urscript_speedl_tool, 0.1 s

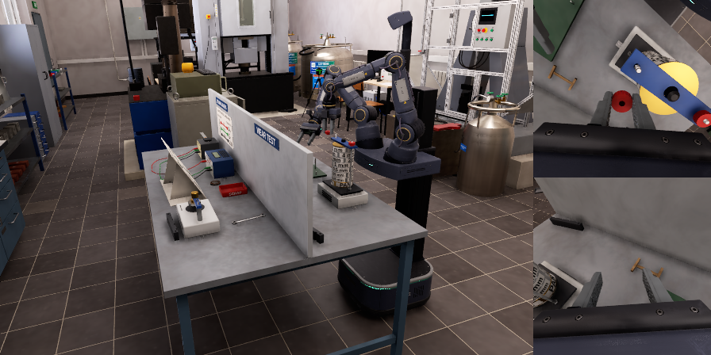R 182 598 2080, -48 57 -66, -81 0 59, 59. L 292 501 1919, -1 100 0, 77 1 -64, 28. Base. Camera 848, -1 36 93, 100 4 0

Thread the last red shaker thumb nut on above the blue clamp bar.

speedl(in_tool([0.000, 0.000, 0.000, 0.00, 0.00, 0.00]), a=5) # right
rq_move(117) # right
speedl(in_tool([0.077, 0.062, -0.082, -0.01, 0.04, -1.82]), a=5) # left
rq_move(255) # left
set_base([0.000, 0.000, 0.00])
